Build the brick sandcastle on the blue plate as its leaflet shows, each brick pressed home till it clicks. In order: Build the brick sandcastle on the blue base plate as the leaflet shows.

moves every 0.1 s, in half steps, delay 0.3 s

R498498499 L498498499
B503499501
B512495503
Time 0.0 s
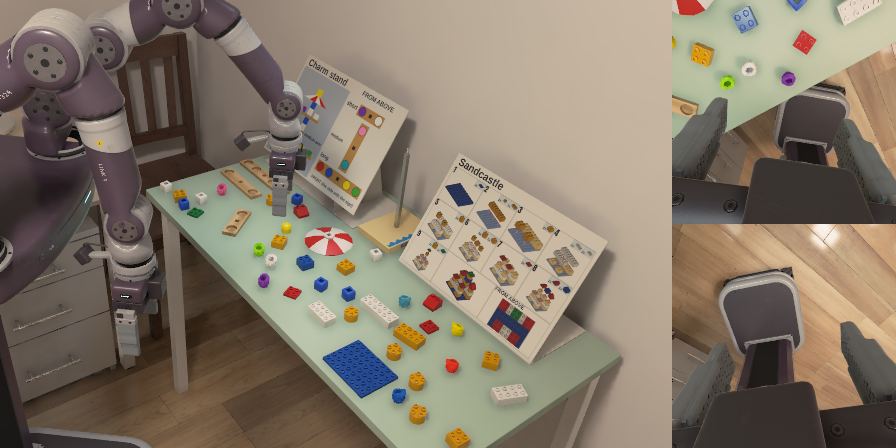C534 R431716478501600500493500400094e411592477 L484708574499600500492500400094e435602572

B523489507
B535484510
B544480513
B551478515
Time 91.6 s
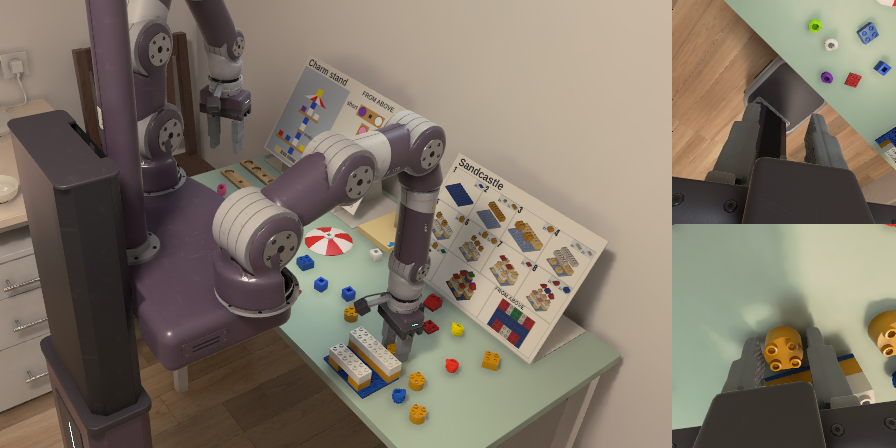C534 R548762522500600500547500412030e539636514 L453687589500600500594500467041e432574553

R499474497
R500452500
R500436500
R498436499500500500500
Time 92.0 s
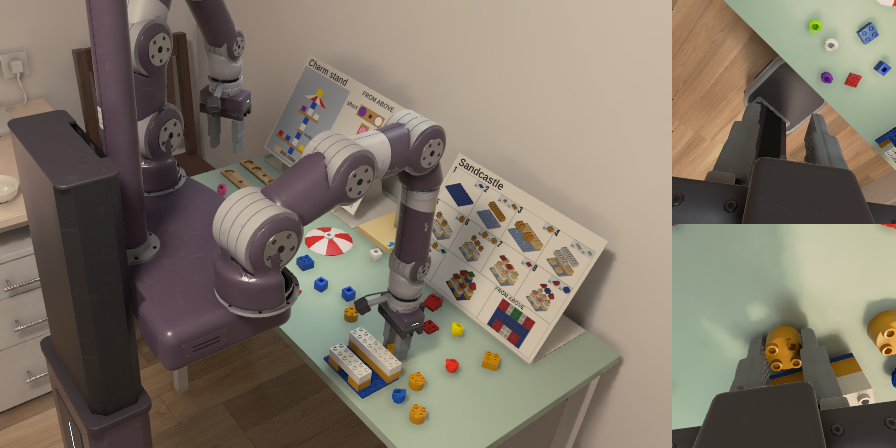C534 R548761522500600500547500412030e539636514 L453687589500600500594500467041e432574553

R499458497
hold
hold
R498500499
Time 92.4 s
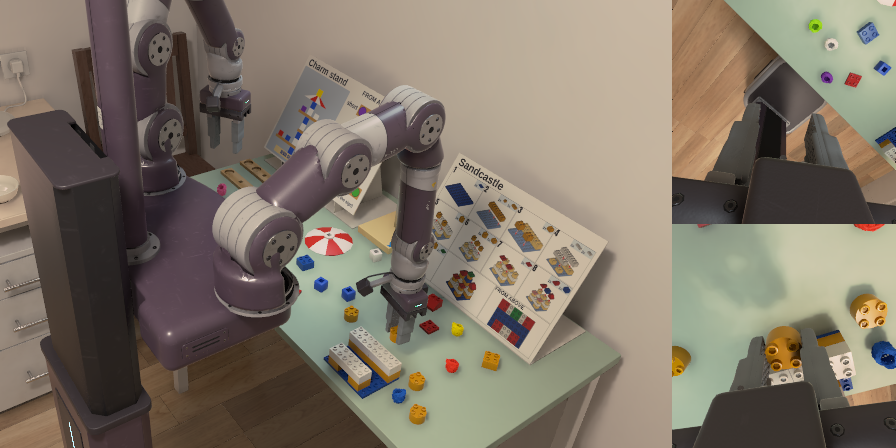C534 R548748522501600500547500412029e537625512 L453687589500600500594500467041e432574553

hold
hold
hold
R498498499
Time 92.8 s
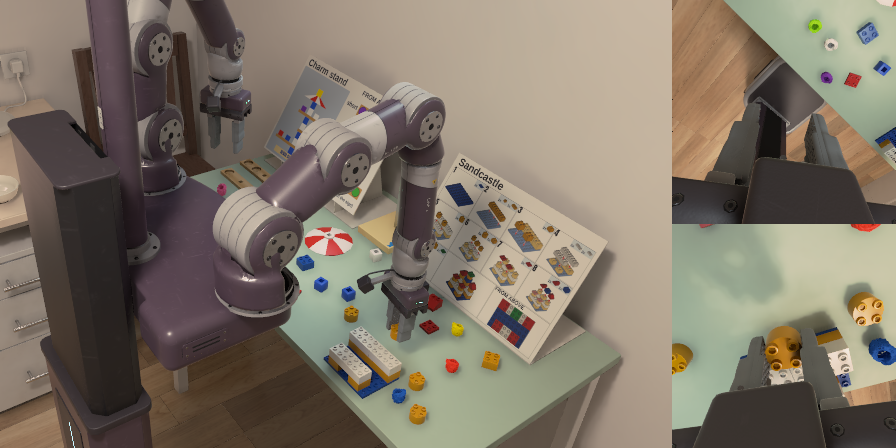C534 R548748522500600500547500412029e537623511 L453687589500600500594500467041e432574553

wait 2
R474484490500496500500
R447472482500492500500
R421472475500490500500
R406478470500488500500
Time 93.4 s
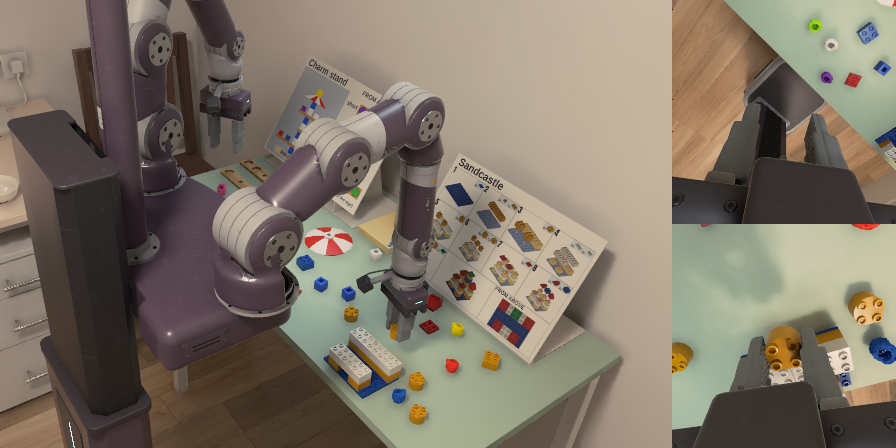C534 R548748522500600500547500412029e537623511 L453687589500600500594500467041e432574553

R403482466500486500500
R412488471499488502500
R439512479499490502500
R468534488501492503500
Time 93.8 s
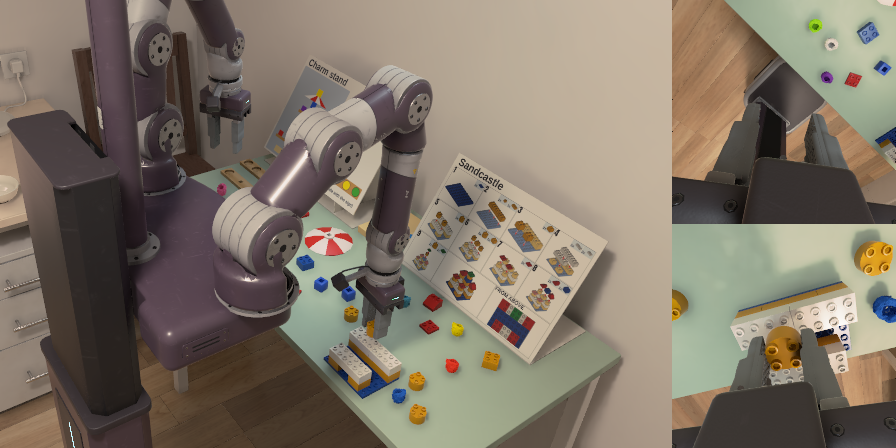C534 R533743517501600500554500416029e530616513 L453687589500600500594500467041e432574553

R487526494
R496508498
hold
hold
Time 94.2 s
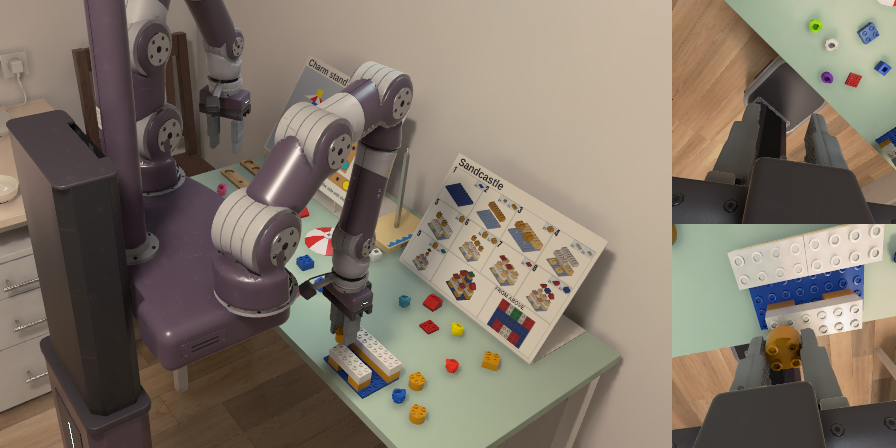C534 R520744513500600500560499420030e525619518 L453687589500600500594500467041e432574553

R499510497
R499520497
R501518498500502500500
R501510498
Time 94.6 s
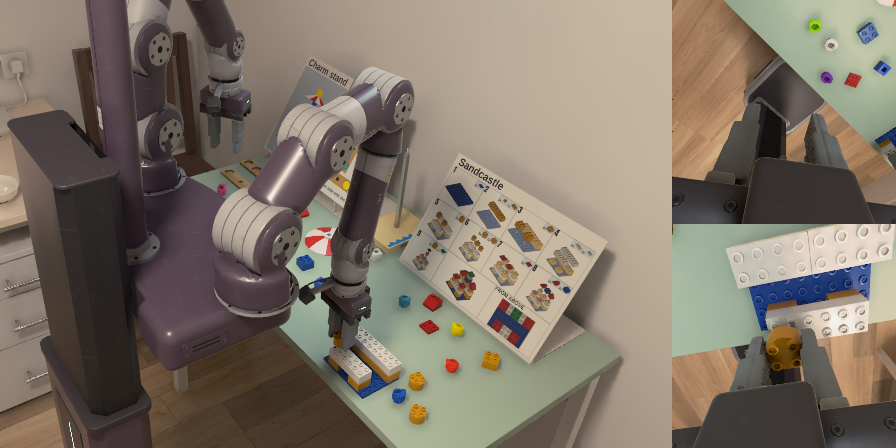C534 R519746512500600500560500420030e525620518 L453687589500600500594500467041e432574553

R499504497
hold
hold
hold
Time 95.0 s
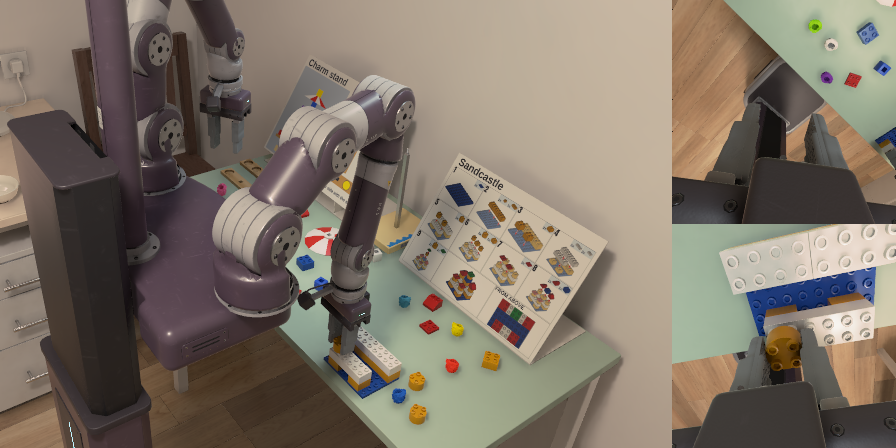C534 R519750512499600500560500420030e526624519 L453687589500600500594500467041e432574553

R498504499
R499510497
R499512497
R499512497
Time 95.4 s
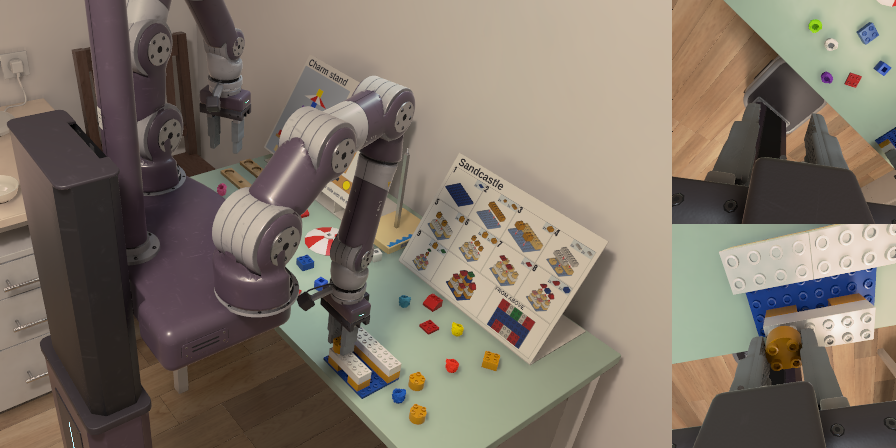C534 R519750512500600500560500420030e526625519 L453687589500600500594500467041e432574553

R499510497
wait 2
R499506497
R501500498
hold
R498498499500500500512
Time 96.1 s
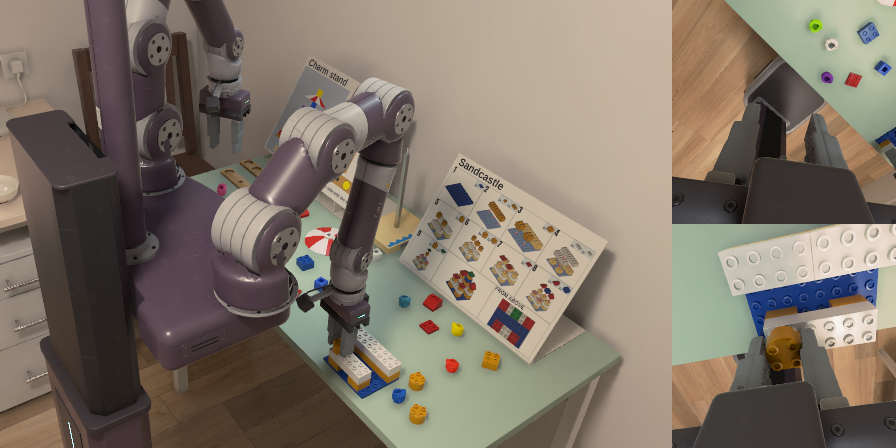C534 R519751512500600500560500420029e526626520 L453687589500600500594500467041e432574553

R498498499
hold
hold
hold
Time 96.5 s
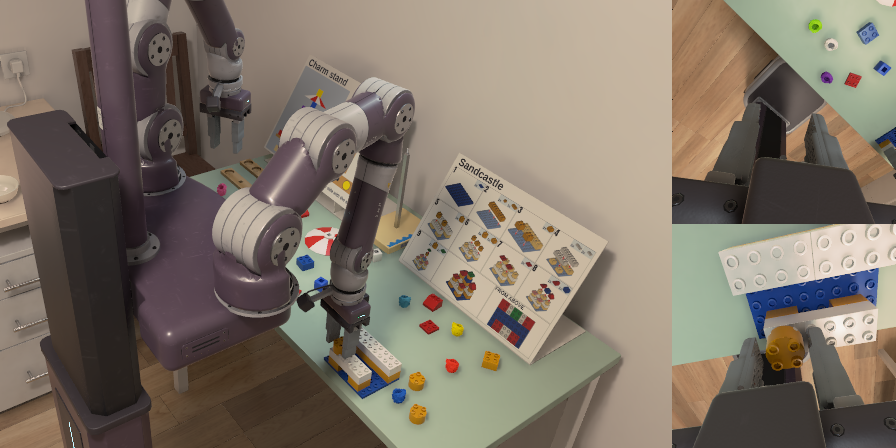C534 R519751512500600500560500420042e526625520 L453687589500600500594500467041e432574553

hold
hold
hold
R501500498
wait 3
R499466497
R503436497500502500500
R524432491500504500500
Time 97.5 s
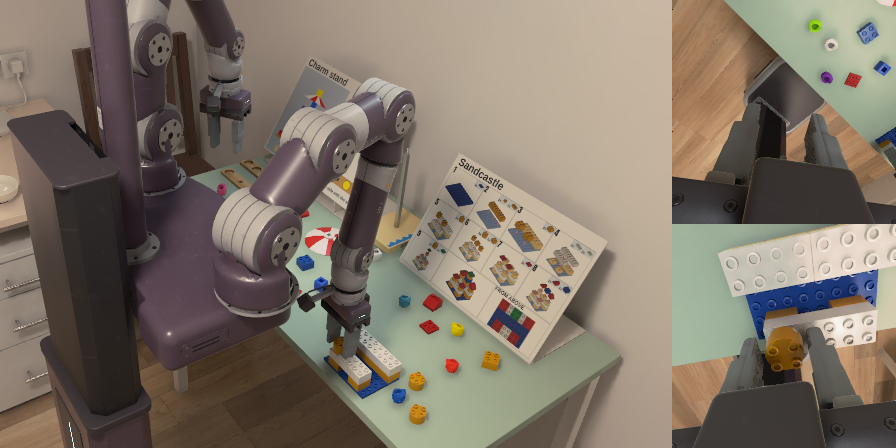C534 R519751512500600500560500420041e526625520 L453687589500600500594500467041e432574553

R549450485500508500500
R576482478500510500500
R594510473500510500500
R602522470498508499500
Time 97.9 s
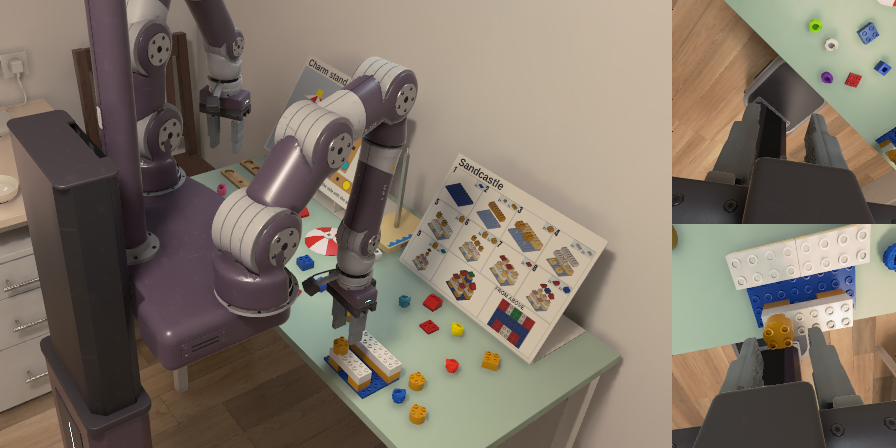C534 R523740511500600500558500419041e525615515 L453687589500600500594500467041e432574553

R602524470498508499500
R596524474501510498500
R583528477501508498500
R556536484501506498500
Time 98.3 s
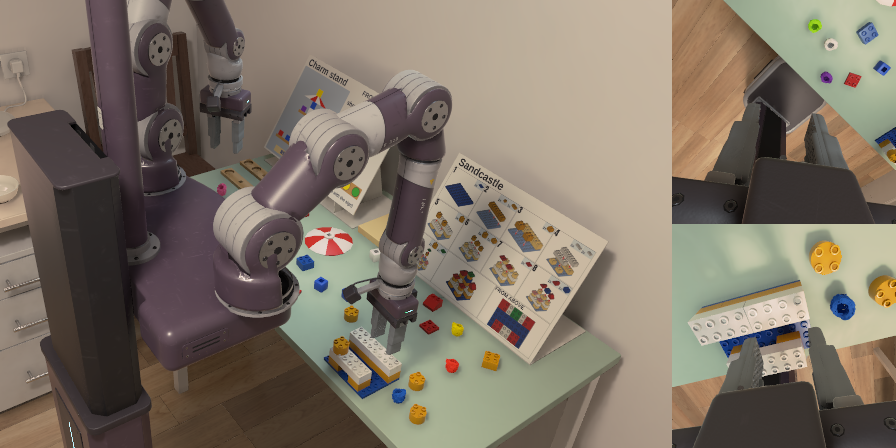C534 R543741506499600500553500415041e537615503 L453687589500600500594500467041e432574553

R527544490501506498500
R509530495
hold
hold
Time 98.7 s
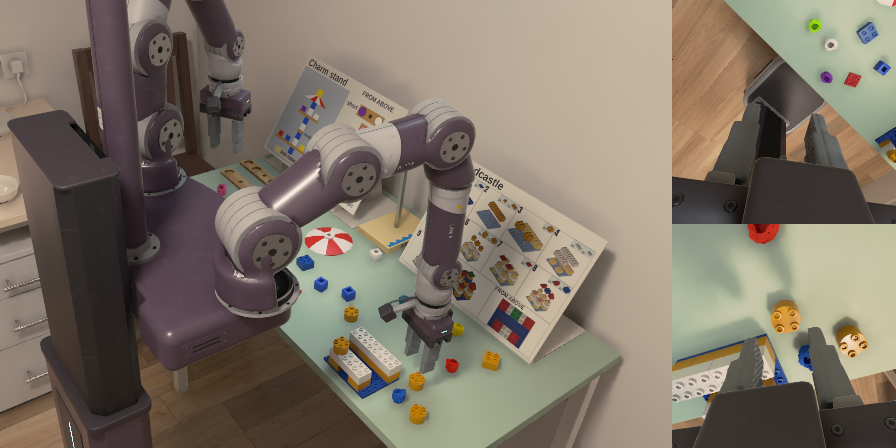C534 R558749502499600500548500412041e546622495 L453687589500600500594500467041e432574553

R498498499
hold
R500502500
R498512499
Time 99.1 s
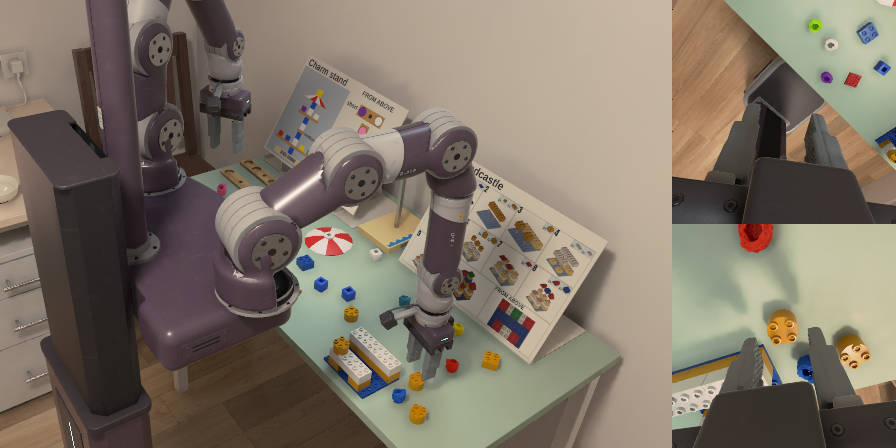C534 R559751501500600500547500412041e547626495 L453687589500600500594500467041e432574553

R496524498
R498534499
R498538499
R498530499
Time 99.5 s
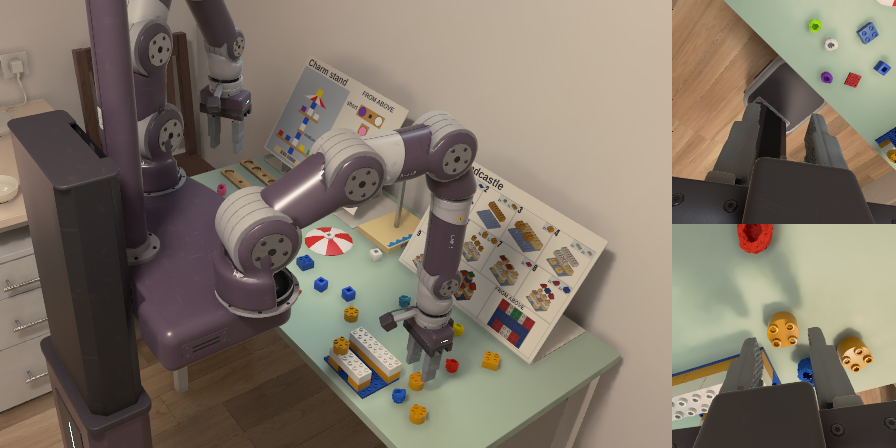C534 R558753501500600500547500412041e548627495 L453687589500600500594500467041e432574553

R498520499
R498510499
hold
hold
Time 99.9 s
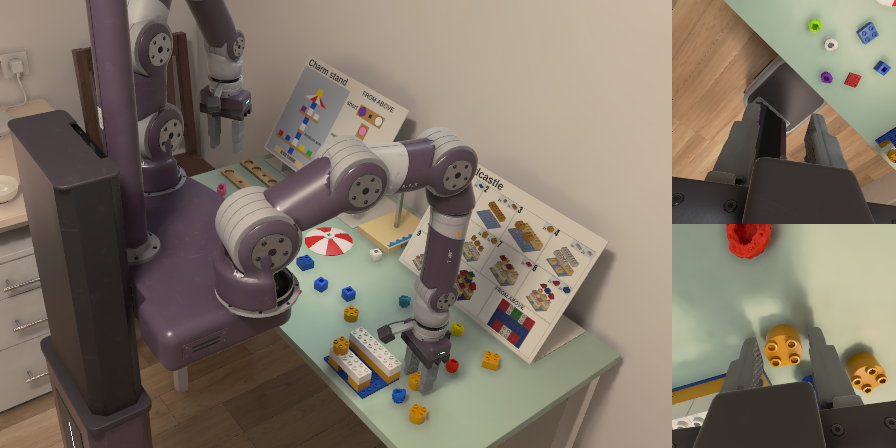C534 R559761502500600500547500412041e549635496 L453687589500600500594500467041e432574553

R498498499500500500460
R498498499500500500460
R498500499500500500470
hold
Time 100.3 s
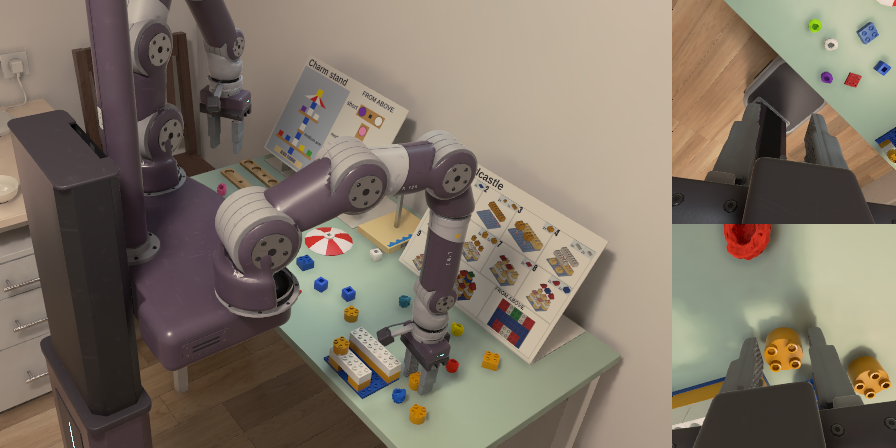C534 R558762502500600500547500412039e549636496 L453687589500600500594500467041e432574553

R498494499
R498474499
R500452500
R498436499
R498434499
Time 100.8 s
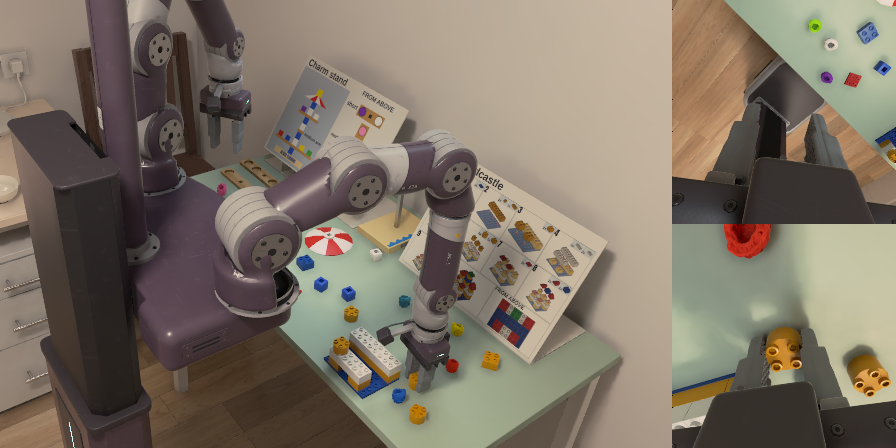C534 R558761502500600500547500412030e549636496 L453687589500600500594500467041e432574553

R498458499
R498486499
hold
hold
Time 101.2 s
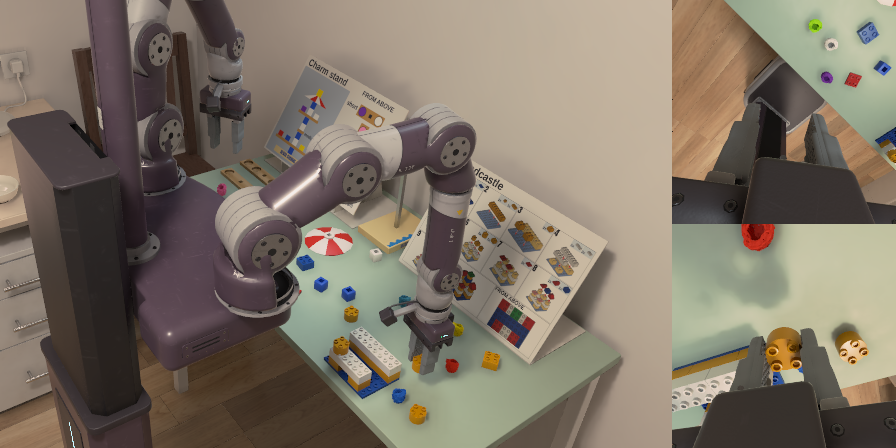C534 R558748502500600500547500412029e546624495 L453687589500600500594500467041e432574553

R475480497500496500500
R445462495500492500500
R417456495500488500500
R400462493500488500500e450460517 Le500498500
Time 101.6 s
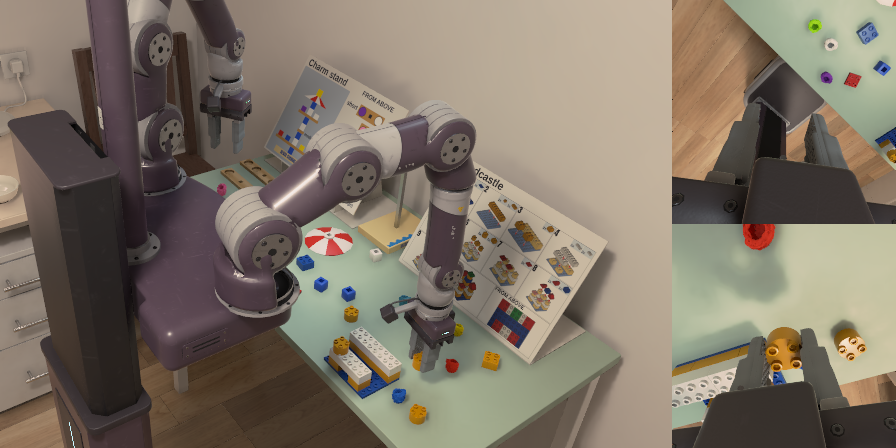C534 R558748502500600500547500412029e546623495 L453687589500600500594500467041e432574553

R398470493500488500500
R407482492499490502500
R441514495499490502500
R475542497501492503500
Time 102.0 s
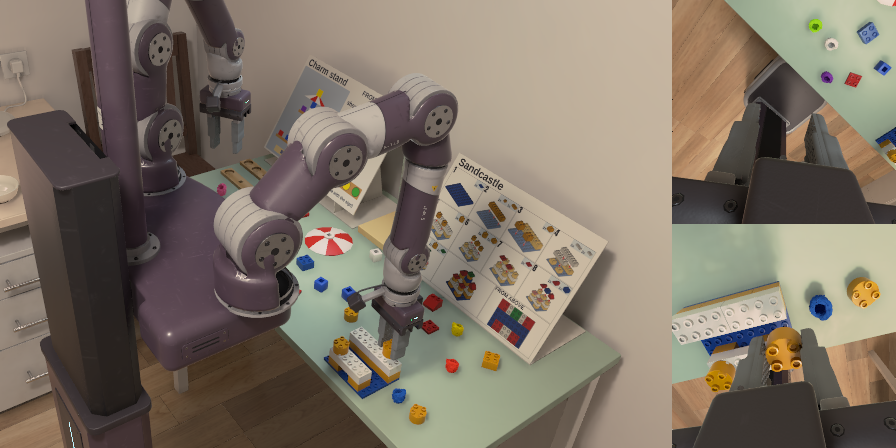C534 R540739500501600500555500416030e538614498 L453687589500600500594500467041e432574553

R493534497
hold
hold
R498498499
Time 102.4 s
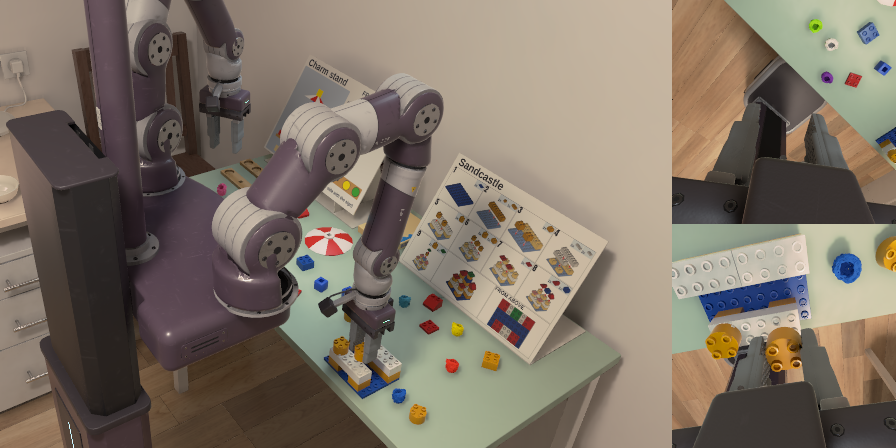C534 R529744500500600500560500420030e534616503 L453687589500600500594500467041e432574553

R498500499
R498510499
R499520497
R501522498
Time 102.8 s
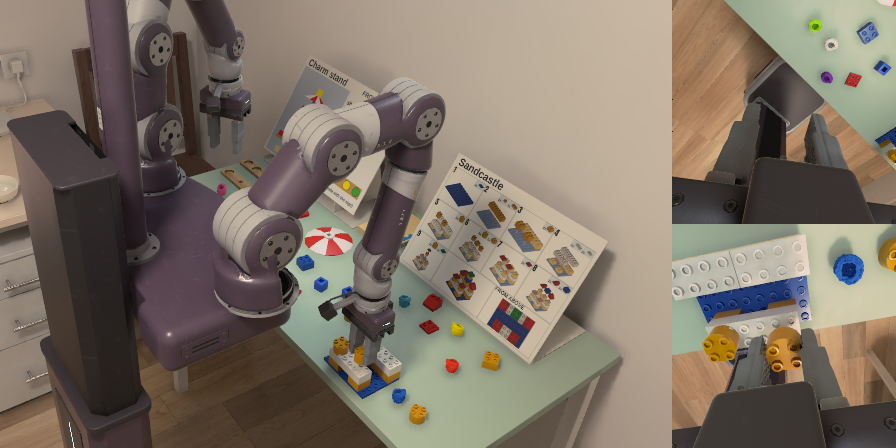C534 R529744500500600500560500420029e535618503 L453687589500600500594500467041e432574553

R499520497
R498514499500500500500
R498510499
hold
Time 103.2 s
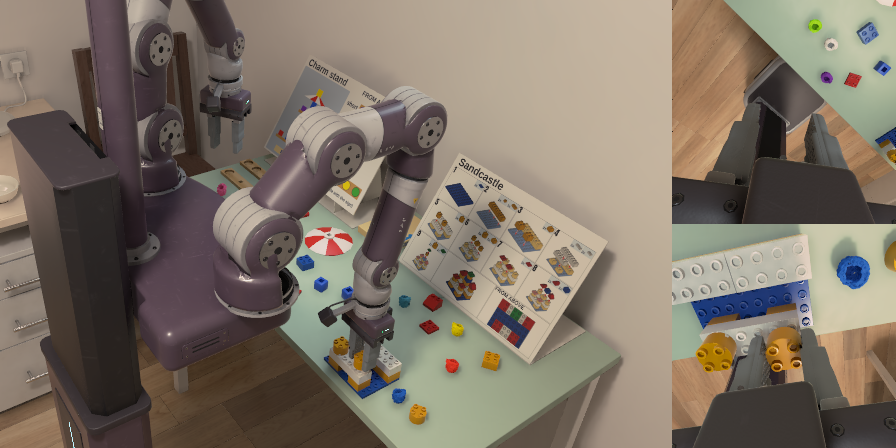C534 R529748499500600500560500420030e536622504 L453687589500600500594500467041e432574553

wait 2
R498504499
R498510499
R497512497
R497512497
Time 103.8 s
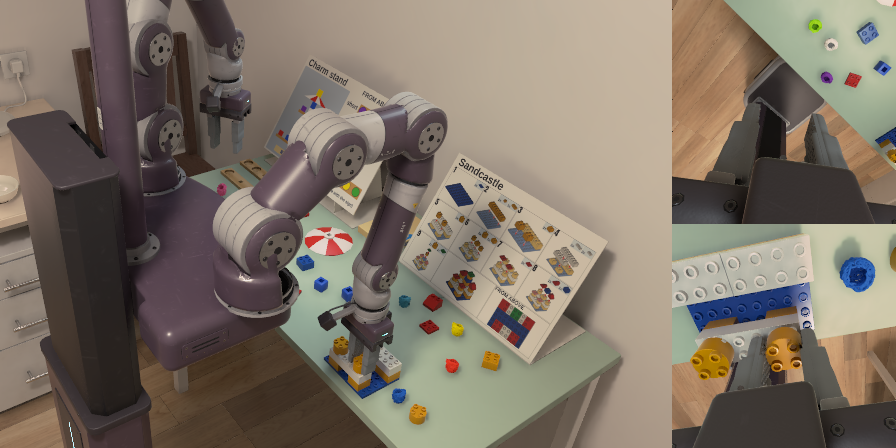C534 R529750500500600500560500420030e537624504 L453687589500600500594500467041e432574553

hold
R497510497
hold
hold
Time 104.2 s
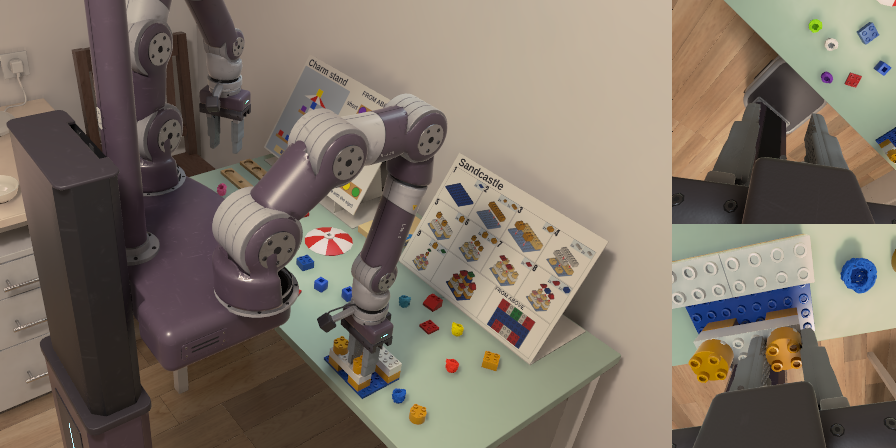C534 R529751500500600500560500420030e537625504 L453687589500600500594500467041e432574553

R499506497
R499502497
R498500499
R498498499500500500512
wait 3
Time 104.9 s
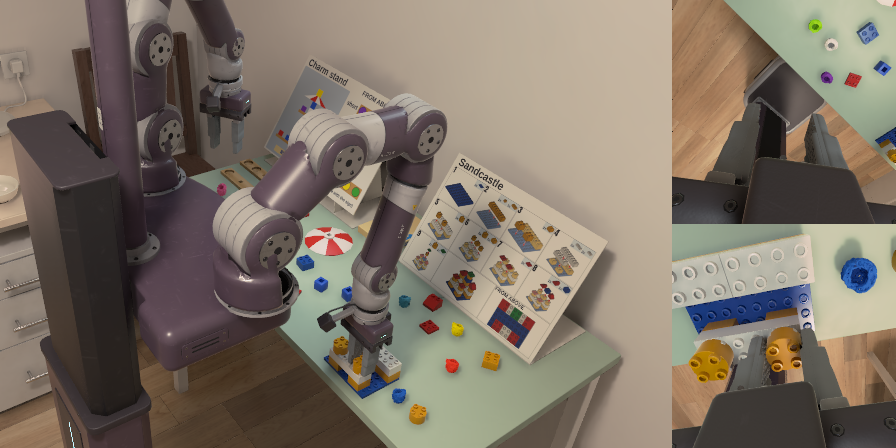C534 R529751500500600500560500420030e537625504 L453687589500600500594500467041e432574553

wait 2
R498466499500506500500
R501436498500512500500
R512432488500530500500
R529450476500550500500
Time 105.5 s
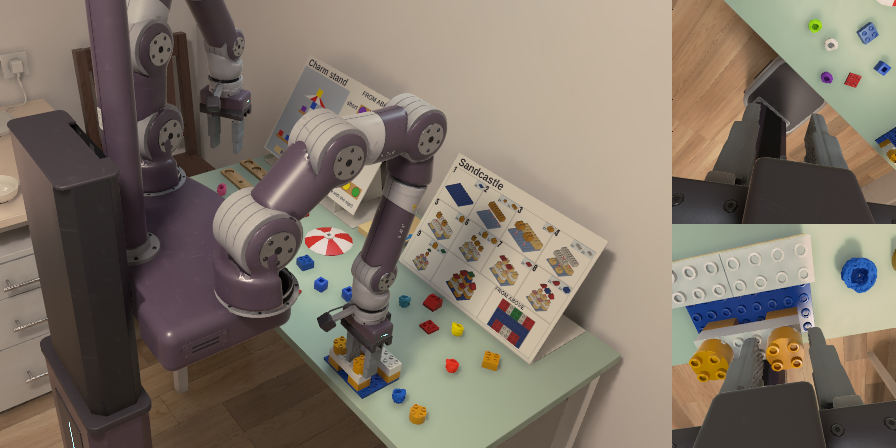C534 R529750500500600500560500420041e537625505 L453687589500600500594500467041e432574553

R550482463500558500500
R564510452498558499500
R572522449498558499500
R571524451500558500500
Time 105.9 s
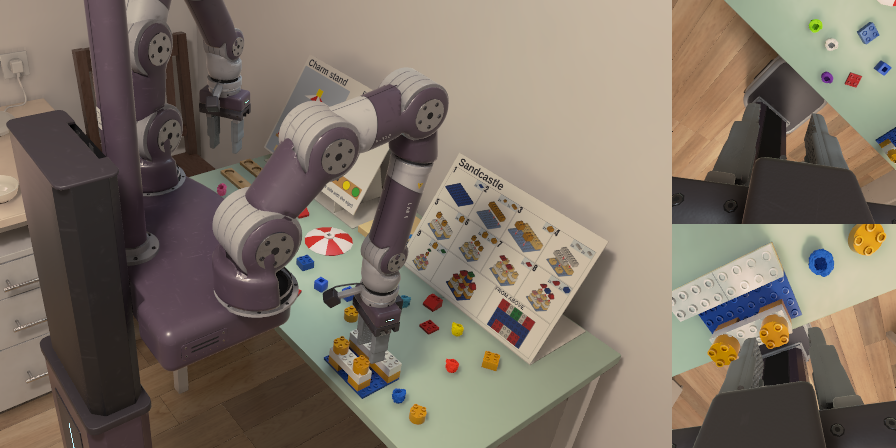C534 R534738496500600500536500407041e535612498 L453687589500600500594500467041e432574553

R566526451500558500500
R560528455498556499500
R542538471499550497500
R518544484499540497500
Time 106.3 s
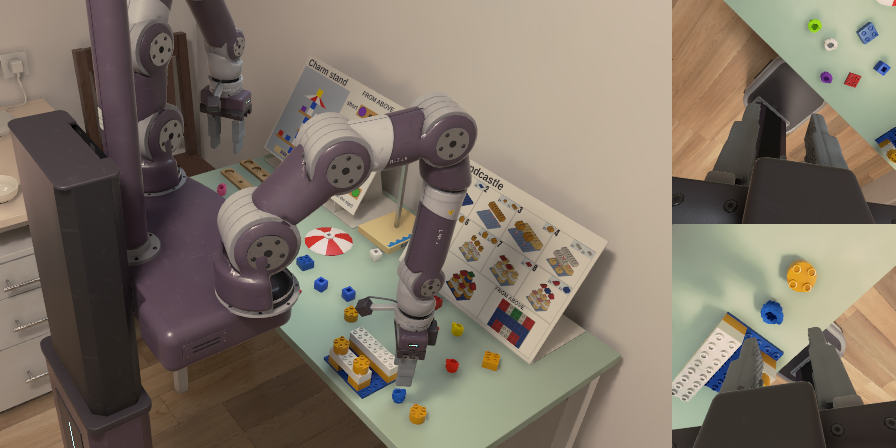C534 R547742487500600500499500400041e543616485 L453687589500600500594500467041e432574553

R503530495500524500500e504532495 Le500498500
R498510499
hold
R498498499
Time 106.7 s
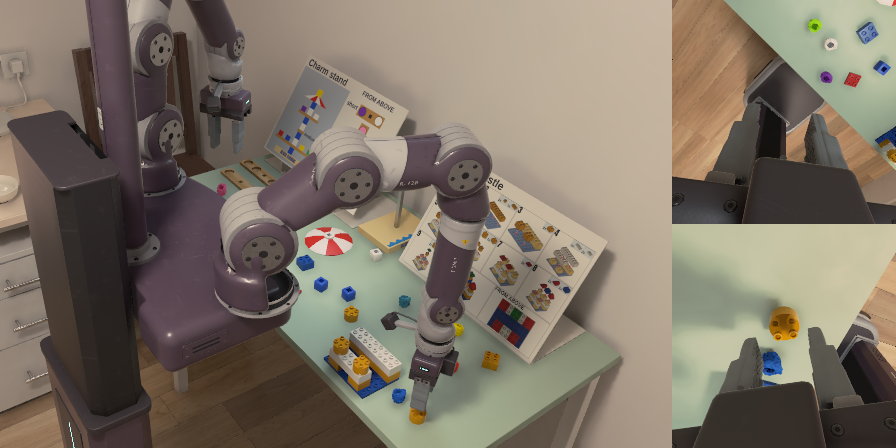C534 R557750480500600500463500407041e550624478 L453687589500600500594500467041e432574553

hold
hold
R496512498
R496526498
R496536498
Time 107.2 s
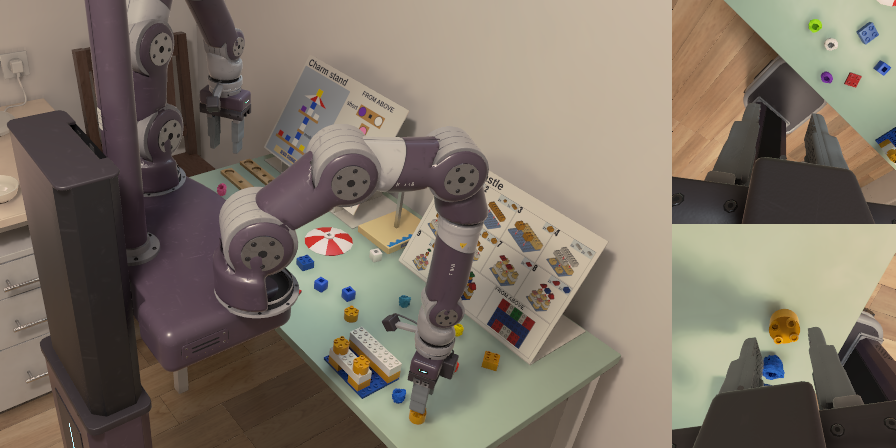C534 R557751480500600500459500409041e549626478 L453687589500600500594500467041e432574553

R496538498501500498500e496540500 Le500498500
R498532499e494534499 Le500498500
R498520499e498522499
R500508500e502510501
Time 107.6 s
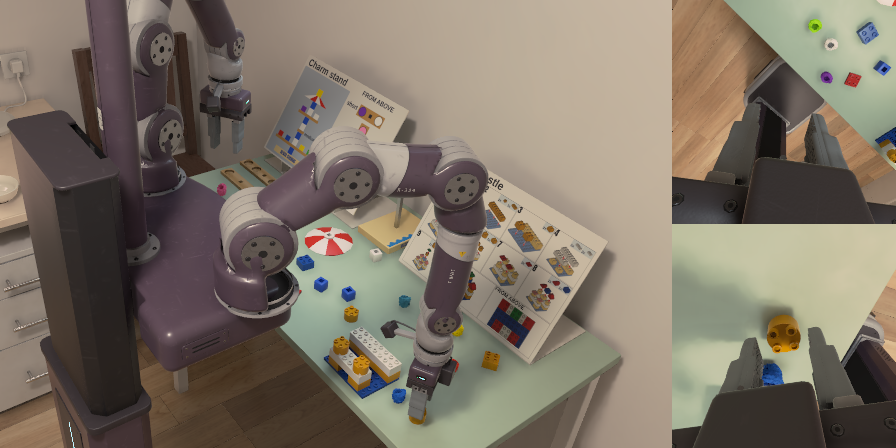C534 R557757480499600500459499409041e550631478 L453687589500600500594500467041e432574553

R498502499e500504500
Re500502500
R498498499500500500460
R498498499500500500460
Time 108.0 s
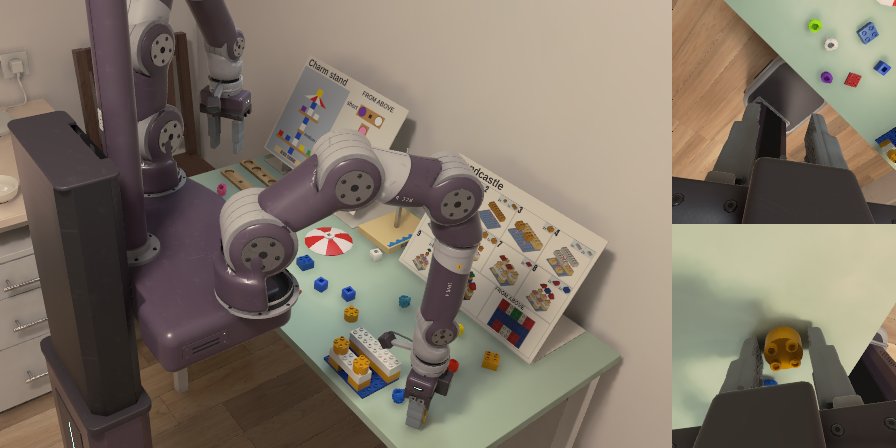C534 R557762480500600500459500409041e549636478 L453687589500600500594500467041e432574553

R498498499500500500460
hold
hold
R498500499500500500490
